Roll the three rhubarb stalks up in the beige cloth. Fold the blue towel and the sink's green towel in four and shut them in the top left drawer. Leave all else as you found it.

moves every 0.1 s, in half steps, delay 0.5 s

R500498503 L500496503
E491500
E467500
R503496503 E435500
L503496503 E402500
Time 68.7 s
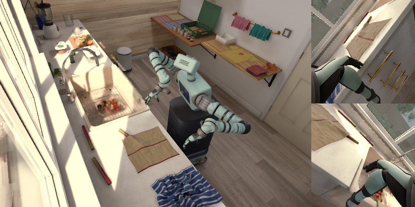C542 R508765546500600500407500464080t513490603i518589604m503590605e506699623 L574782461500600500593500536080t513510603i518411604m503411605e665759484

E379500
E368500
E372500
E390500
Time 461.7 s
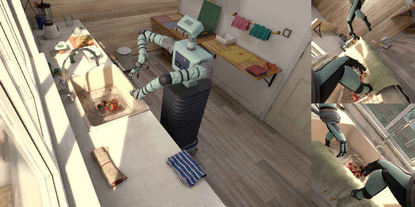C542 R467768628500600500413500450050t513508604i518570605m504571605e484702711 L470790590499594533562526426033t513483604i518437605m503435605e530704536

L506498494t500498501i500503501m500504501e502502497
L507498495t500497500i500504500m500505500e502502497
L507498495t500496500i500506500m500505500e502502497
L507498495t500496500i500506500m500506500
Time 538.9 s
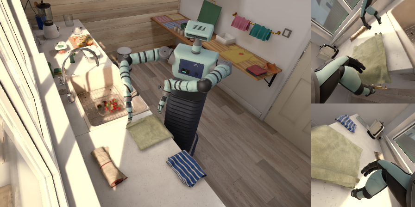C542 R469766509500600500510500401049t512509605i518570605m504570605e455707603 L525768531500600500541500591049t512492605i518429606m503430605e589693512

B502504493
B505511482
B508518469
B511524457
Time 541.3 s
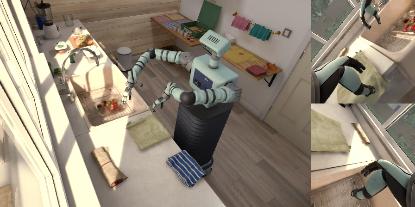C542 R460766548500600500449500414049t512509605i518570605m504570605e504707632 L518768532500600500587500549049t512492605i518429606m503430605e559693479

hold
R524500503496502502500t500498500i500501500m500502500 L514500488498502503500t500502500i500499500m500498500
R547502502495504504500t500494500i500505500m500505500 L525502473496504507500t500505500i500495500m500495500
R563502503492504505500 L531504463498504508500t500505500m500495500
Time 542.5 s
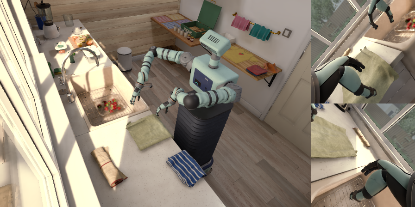C542 R480768549493599491444489418059t512503605i518575605m503575605e510709643 L528770519490599496589511544059t512496605i518425606m503425605e563692468

R570512492488506509500t500497500i500504500m500504500 L535510468494506515500t500503500i500497500m500497500e534554455
R563514488488506509500t500495500i500505500m500505500 L536512470494506515500t500505500i500495500m500495500e537556457
R563518484487506511500m500505500 L534516474493506517500m500495500e540564463
R563522479485508514500 L537518477493508519500e544564465
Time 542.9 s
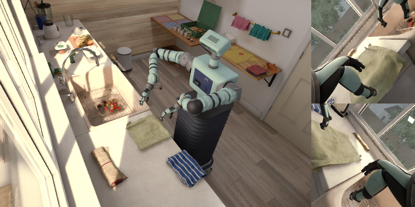C542 R496770549487598483442479422060t512503605i518575605m503575605e515716648 L536773509481598492590521539059t512497605i518425606m503425605e568697458

R563524477484508516500 L537518480492508521500e548566470
R559526475484506516500 L538520483491508523500e548566477
R556528475482506515500 L536522486493506524500e546560481
R549526480481506517500 L529520490493506524500e547558488
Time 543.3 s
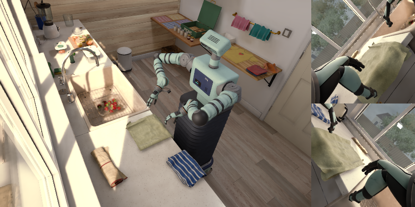C542 R510774547479594474440467427068t512499605i518580606m503579605e522732648 L542776503469594488588533533067t512500605i518420606m503421605e576710449

R542524483483506518500 L525520494493504524500e544554493
R533524487482504519500 L520522498494504526500e541554501
R527522490479502520500 L516522500493502528500e539554505
R522522494481500521500 L513522501494502526500e537552508
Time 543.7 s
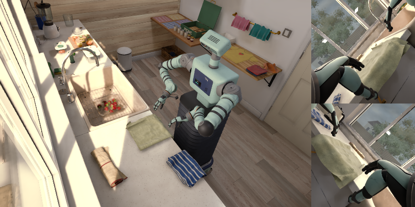C542 R523780541466587464441451436070t512498605i518580606m503581605e535751645 L550781499453587486583549525069t512502605i518420606m503419605e586724443

R521520496481500521500 L512520503494502526500e538548511
R519516495483500518500 L512516503493502524500e536542510
R516512496485500514500 L511512502495502520500e530534508
L506508501497500512500e518520506
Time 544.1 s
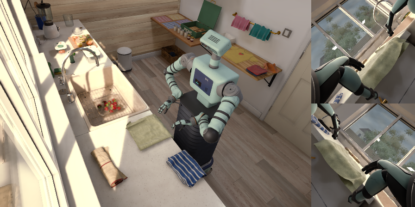C542 R530786538453575453447434447070t512498605i518580606m503581605e546760643 L554785498436575482572566520069t512502605i518420606m503419605e596736443

R502498501498500503500 Le505506503
R500498500
hold
hold
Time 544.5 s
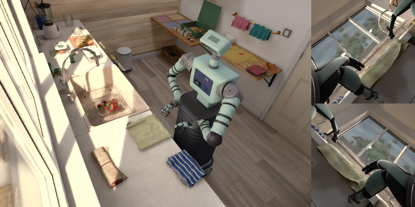C542 R534790536444561444456421457070t512498605i518580606m503581605e552763641 L556789498424561480559579516069t512502605i518420606m503419605e604745445

R502496501
R501496503 L500498500
hold
hold
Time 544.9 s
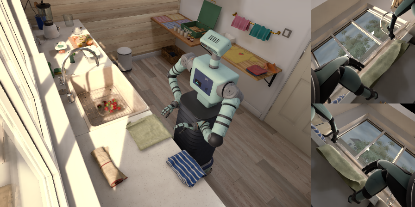C542 R534790536443560444458420457070t512498605i518580606m503581605e552763641 L556790498423560480558580515069t512502605i518420606m503419605e604746446

hold
R497502494496500502500t501497500i500504500m500503500 L494500499499500506500t500503500i499497500m500497500
R494506487491500507500 L487504499497500510500e504510505
R494506483492500509500t500495500i500506500m500506500 L485506498496500511500t500506500i500495500m500494500e508512507
R494506483492500509500t500497500i500502500m500503500 L486508496497500512500t500503500i500498500m500497500e507512509
R494506483490500508500t500495499i500505499m500506500 L486506496497500512500t501505499i500495499m500494500e505512508
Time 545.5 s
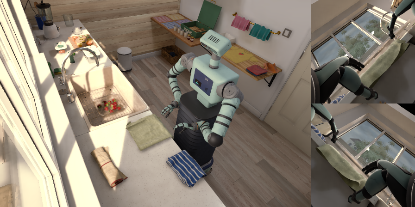C542 R534790536443560444458420457070t512498605i518580606m503581605e552763641 L555790498423560480558580515069t512502605i518420606m503419605e604746446

R493506484491500507500 L486506496497500510500e506512506
R484502484495500504500 L481504493e506504501
R477498484 L475498487e505496496
R472498484 L472496484t500501500e504494493
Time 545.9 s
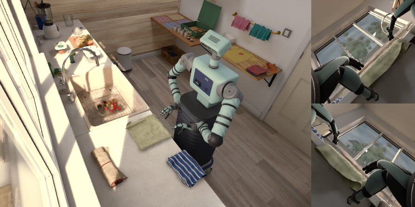C542 R532791533440554441462416462079t513493604i518585605m503585605e552766637 L552791497419554478552584514078t512506604i518415605m503415606e605749447

R471498485 L472498484e504496493
R472496484 L472498484e504498493
R472496484 L474496485e505498496
R473498486 L474498485e505498496
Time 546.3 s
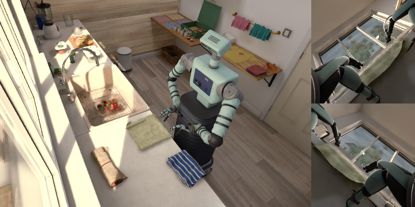C542 R529793529438548438465413466080t513490603i518588605m503589605e550767633 L548792496416549478547587512080t513510604i518411604m503411606e606750448

R475496487t500501500i501500500m500499500 L474496485t500499500m500501500e506498497
R483492490i501500500 L485492491e508498495
R491486495i500499500m500498500 L494486494t500498501i500501501m500502500e506496494
R497484498t500501500 L496482495
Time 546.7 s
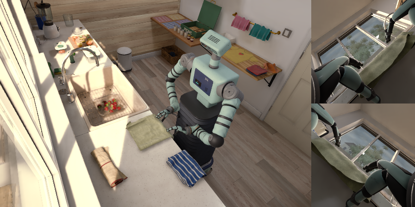C542 R522793525438549438465413466080t513490603i518588605m503590605e546767630 L541793492416549478547587512080t513511603i518411604m503411606e607749446

R498484499t500502501i499499500m500497500 L497484498t500497501i500502501m500502500
R502486501 L502486501t500497501i500501500m500501500
R505488503t500504501i500501499m500498500 L507488504t500491502i500504501m500502500
R509488505t500506501i500503499 L509490505t500498500i500502500m500503500
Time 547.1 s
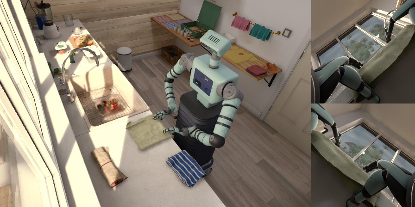C542 R517792523438549438465413466080t513491603i518587605m503589605e544767628 L536792489416549478548587512080t513510603i518411604m503411605e609749445

R508488507t500511502i501500500m500498500 L509490505t499496501i500503501
R508490507t500502500i500501499m500496500 L510490503t499502499i500501500
R509490505t500502500i500501499m500495500 L510490503t500498500i500504500m500505500
R509490505t500500499i500502499m500495500 L509490505t500498499i500502499
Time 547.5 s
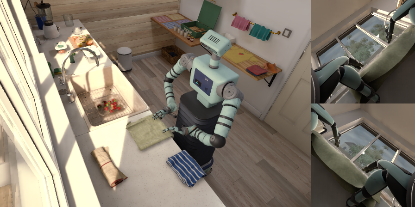C542 R517789522438549438465413466080t513492604i517582606m503586605e544766628 L536789489416549478548587512080t513507604i517414605m503413605e609747444

R509492505t500502499i500500498m500495500 L509490505i500502499m500505500
R510492506i500499499m500499500 L511492504t500497500i500503500m500504500
R510490506t500504500i500503499m500498500 L511492504t500499500i500502500m500501500
R509492505t500502500i500503499m500498500 L509492505t500491501i500506501m500503500
